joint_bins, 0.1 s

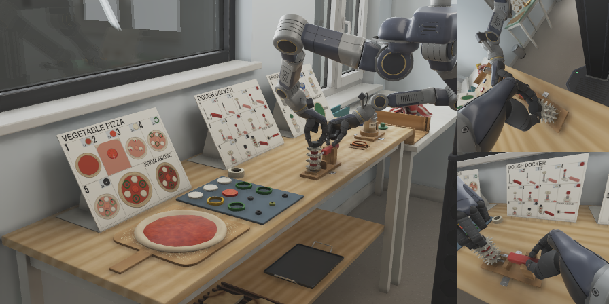R joints 93 45 -123 107 54 -29 35, 410 -106 88, -1 67 -74, 100 2 0, 0, tips 16 38 123, 16 59 124, 7 45 65, -10 42 58, -22 41 52. L joints 20 100 -133 84 -21 45 79, 405 39 127, 1 0 -100, 48 88 0, 22, tips 15 -28 124, 23 -64 125, 6 -66 125, -10 -42 56, -22 -41 51. Torso joints 707. Base. Camera -492 1786 713, 56 -77 -31, -81 -59 0

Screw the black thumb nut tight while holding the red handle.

128 128 128 128 128 128 128 1 128 128 128 128 128 128 128 128 128 128 128 128 128 128 128 116 124 131 112 119 157 103 19 128 128 128 128 128 128 128 128 128 128 128 128 128 128 128 128 128 128 128
